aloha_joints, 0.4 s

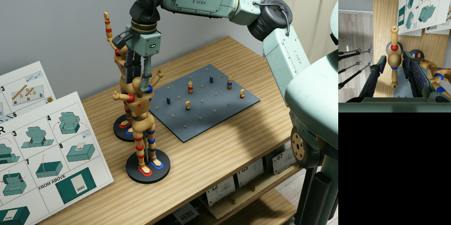R joints 25 115 -65 92 -59 100 -15, 630 256 344, -1 21 -98, 100 5 0, 42. Torso joints 605. Base. Camera -206 700 1058, 63 -40 -66, -57 -82 -5
[0.441, 2.001, -1.137, 1.604, -1.038, 1.747, -0.257, 0.35, 0.605, 0.000, 0.000, 0.000]

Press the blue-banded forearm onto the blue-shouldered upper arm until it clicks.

[0.498, 2.033, -1.072, 1.522, -1.000, 1.838, -0.329, 0.35, 0.605, 0.000, 0.000, 0.000]
